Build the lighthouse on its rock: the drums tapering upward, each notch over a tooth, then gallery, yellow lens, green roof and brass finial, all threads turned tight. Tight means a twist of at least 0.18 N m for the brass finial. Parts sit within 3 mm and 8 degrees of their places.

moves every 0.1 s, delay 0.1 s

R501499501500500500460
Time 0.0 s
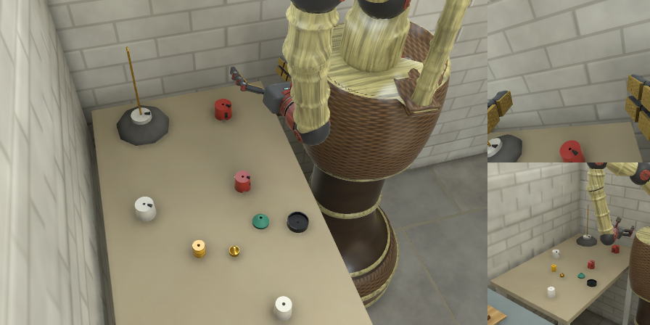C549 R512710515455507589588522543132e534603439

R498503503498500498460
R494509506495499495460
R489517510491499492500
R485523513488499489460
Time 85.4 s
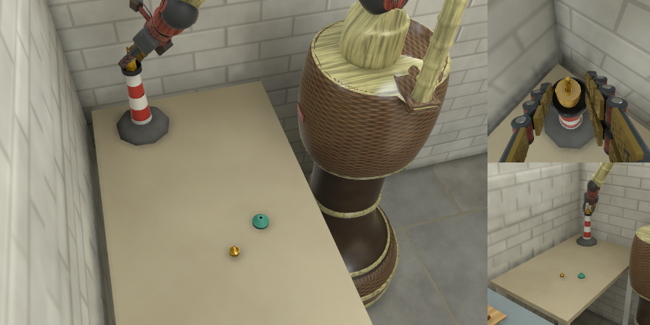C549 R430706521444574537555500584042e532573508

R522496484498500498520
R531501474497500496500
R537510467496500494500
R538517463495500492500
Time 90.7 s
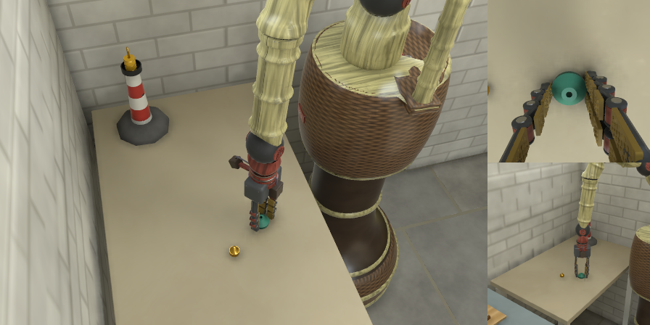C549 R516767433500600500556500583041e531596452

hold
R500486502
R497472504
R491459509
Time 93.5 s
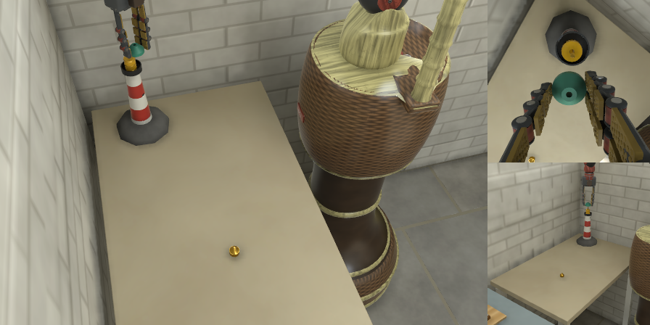C549 R434691516500600499560501580041e523564518

R485494516501501500500
R493497508
hold
hold
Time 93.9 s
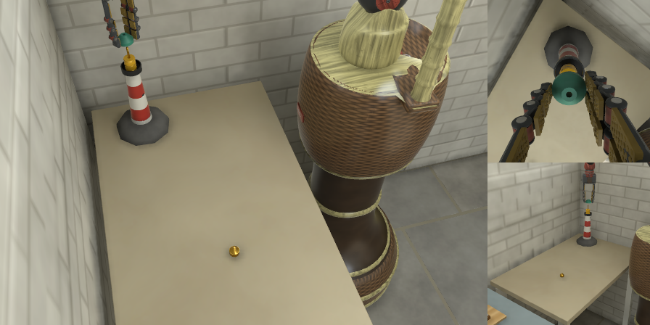C549 R428689522501600500560500580041e519567521

hold
hold
hold
R501499499
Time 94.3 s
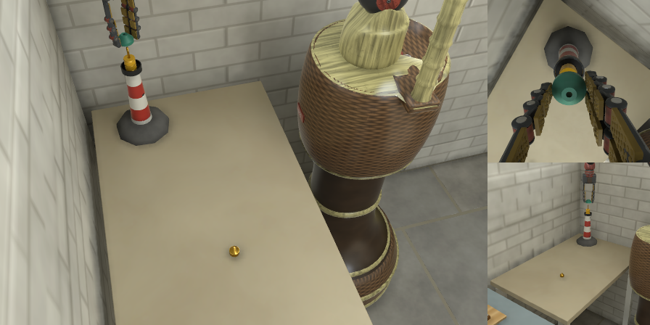C549 R428689522500600500560500580041e519567521

hold
hold
hold
R502500500
R502502500
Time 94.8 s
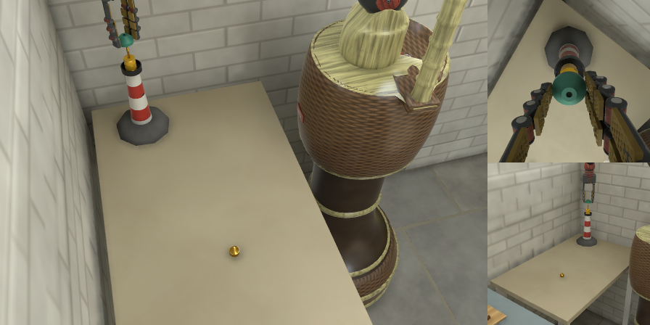C549 R428689522500600500560500580041e519567521

R502504500
R502504500
R501504500
R501503500
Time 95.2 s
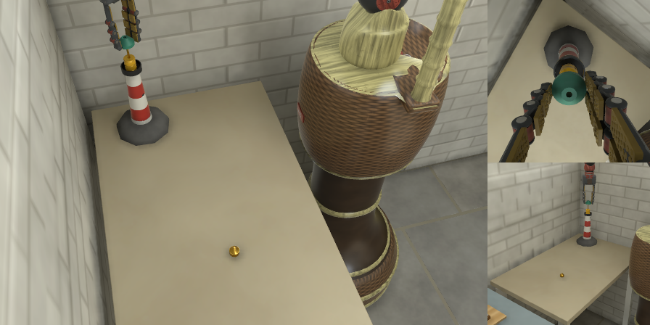C549 R428691521500600500560500580041e519568521

R501504500
R502504500
R502505500
R501504500
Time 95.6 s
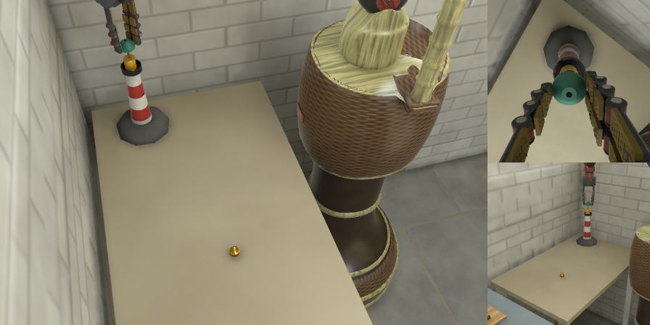C549 R428693521500600500560500580041e518569521

R501502501
hold
hold
hold
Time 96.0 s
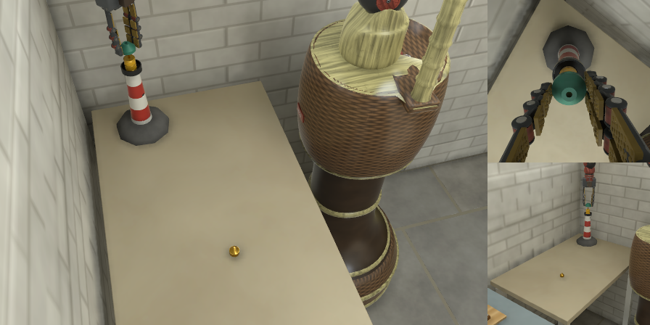C549 R428695522500600500560500580041e517569521

hold
R501507500
R501515500
R501516500
R501510500
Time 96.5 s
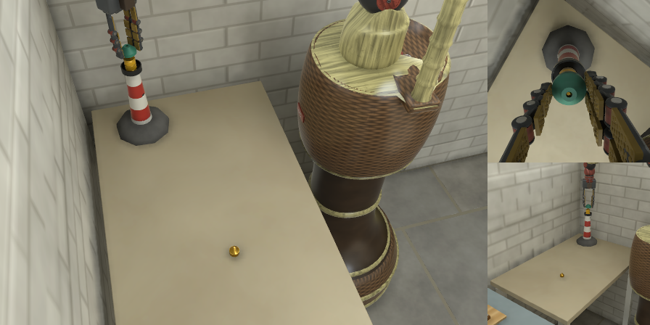C549 R428699522500600500560500580041e515571521

R502504500500500501500
hold
hold
hold
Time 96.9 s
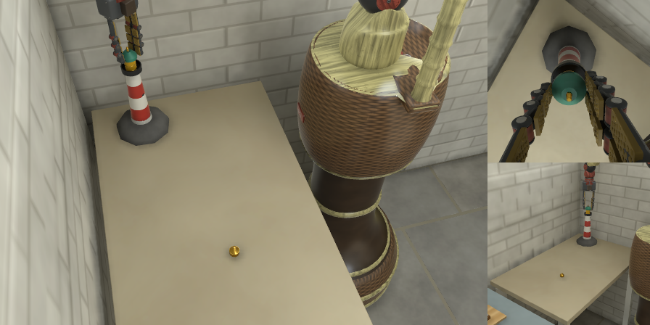C549 R428701522500600500560500580041e515572521

R501500500500500500514
hold
hold
hold
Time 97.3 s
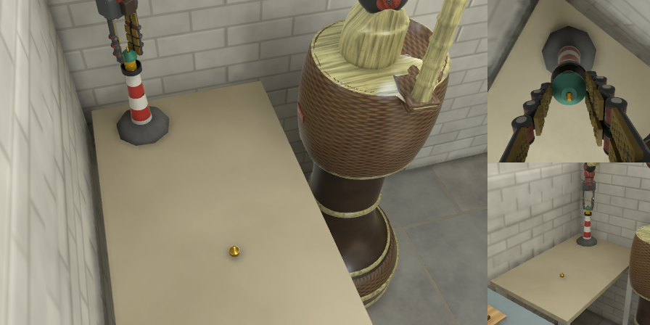C549 R428701522500600500560500580042e514572521

R502499500
hold
hold
hold
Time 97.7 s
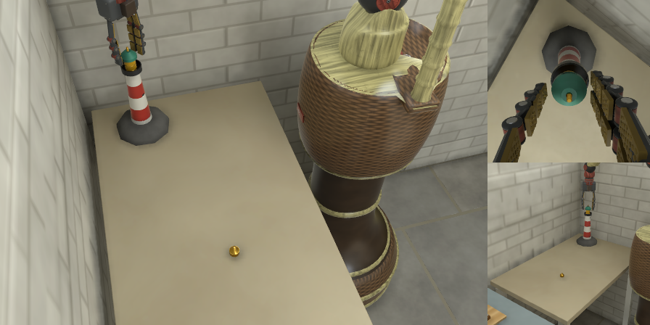C549 R428702521500600500560500580055e514572521

hold
R502486498
R505475495
R512475487500499500500
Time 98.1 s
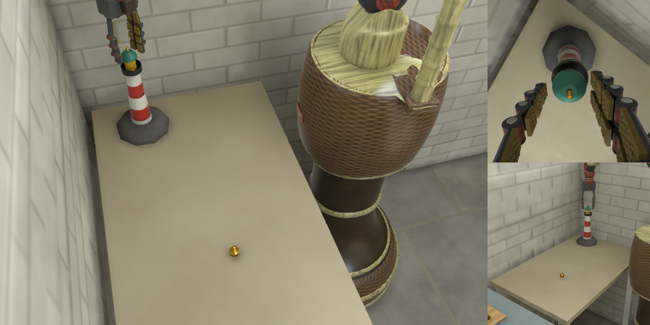C549 R428699521500600500560500580055e515571521

R520487478500499500489
R526503468
R529516462
R530522459500499499500
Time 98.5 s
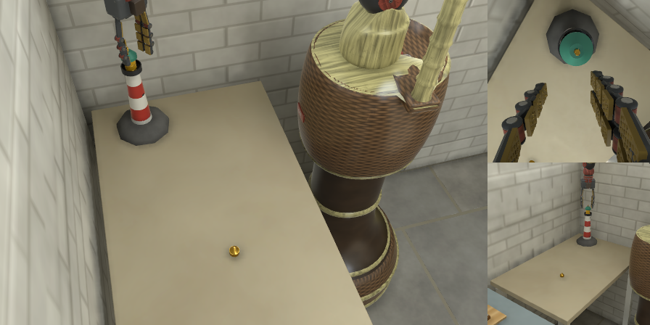C549 R437696510499600500560500580055e522566517

R530523458
R530523458499499500500
R530523458499499500500
R529521458
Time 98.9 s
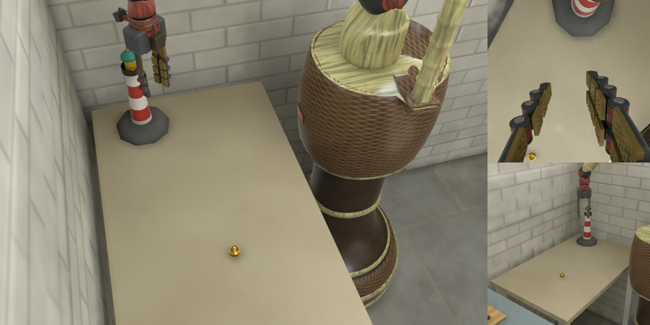C549 R450707492500600501559500581044e524566508

R528521458499499500500
R527521457
R528522457499499500500
R527522457
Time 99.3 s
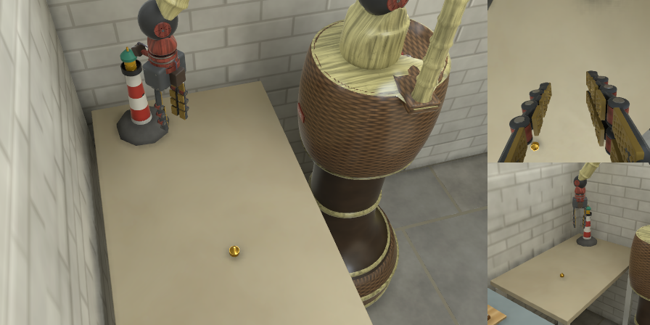C549 R461717472500600501558500582044e525568498

R528522458499499500500
R528522458
R527522458499499499500
R527523458
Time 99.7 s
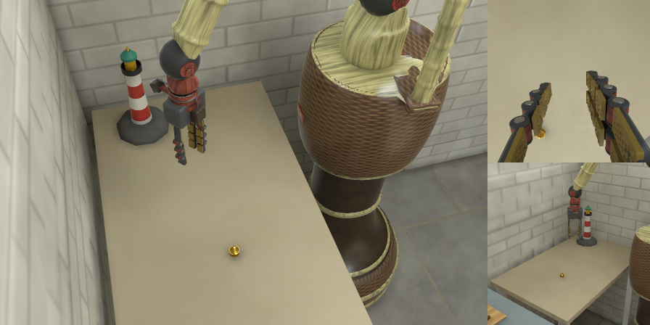C549 R473727453499600501557500582044e526572485

R527523457499499500500
R527523457
R527523458499499500500
R527523458
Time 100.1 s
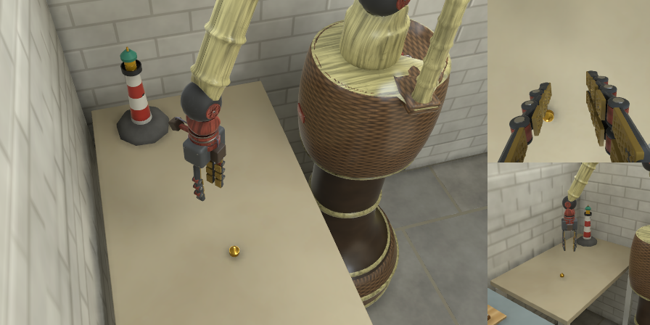C549 R484738434500600501556499583044e527579471

R526523458499499500500
R524522461
R521521467
R516516476
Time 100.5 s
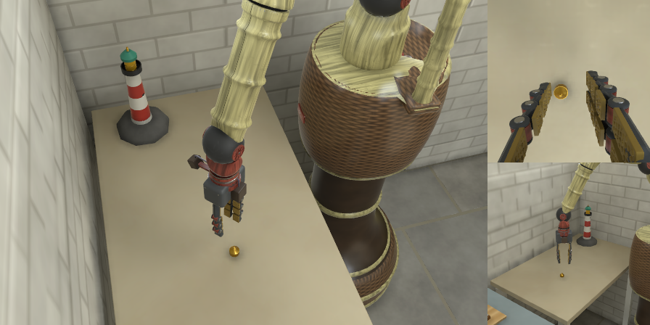C549 R495749416500600501555499584044e531588457

R511511484498499500500
R505505493
hold
R500498501
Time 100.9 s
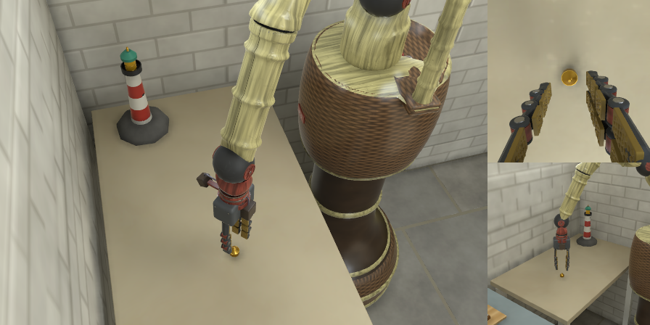C549 R499754410499600500554500584044e532593451

hold
hold
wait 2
R501497502
hold
